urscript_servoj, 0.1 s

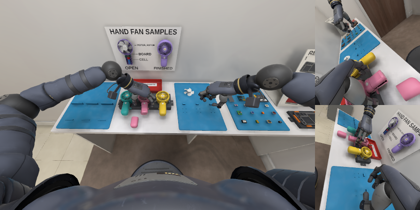R joints 100 85 -101 131 95 -52 -8, 400 -250 124, 0 0 -100, 61 79 0, 15, tips 17 26 107, 17 68 108, 7 43 74, -10 40 66, -21 39 60. L joints 72 42 -77 108 96 -62 -33, 449 59 69, 0 0 -100, 5 100 0, 74, tips 14 -2 124, 24 -91 125, 7 -91 125, -10 -42 57, -22 -41 51. Torso joints 621. Base. Head -2 55. Camera 122 -2 522, 57 -2 -82, -4 -100 0
servoj([1.7393, 1.4770, -1.7546, 2.2865, 1.6515, -0.9104, -0.1309]) # right
rq_move(215) # right
set_thumb([0.017, 0.026, 0.107]) # right
set_index([0.017, 0.068, 0.108]) # right
set_middle([0.007, 0.043, 0.074]) # right
set_ring([-0.010, 0.040, 0.066]) # right
set_little([-0.021, 0.039, 0.060]) # right
servoj([1.2524, 0.7335, -1.3483, 1.8867, 1.6805, -1.0893, -0.5738]) # left
rq_move(58) # left
set_thumb([0.014, -0.002, 0.124]) # left
set_index([0.024, -0.091, 0.125]) # left
set_middle([0.007, -0.091, 0.125]) # left
set_ring([-0.010, -0.042, 0.057]) # left
set_little([-0.022, -0.041, 0.051]) # left
set_torso([0.621])
set_base([0.000, 0.000, 0.0000])
set_head([-0.0351, 0.9595])

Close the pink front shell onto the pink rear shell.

servoj([1.7390, 1.4773, -1.7546, 2.2877, 1.6500, -0.9102, -0.1297]) # right
set_thumb([0.017, 0.025, 0.107]) # right
set_middle([0.006, 0.044, 0.074]) # right
servoj([1.2649, 0.7444, -1.3711, 1.9077, 1.6834, -1.0723, -0.5616]) # left
rq_move(57) # left
set_thumb([0.014, -0.002, 0.125]) # left
set_middle([0.007, -0.092, 0.125]) # left
set_ring([-0.010, -0.040, 0.061]) # left
set_little([-0.021, -0.040, 0.055]) # left
set_base([0.000, 0.000, 0.0001])
set_head([-0.0333, 0.9579])
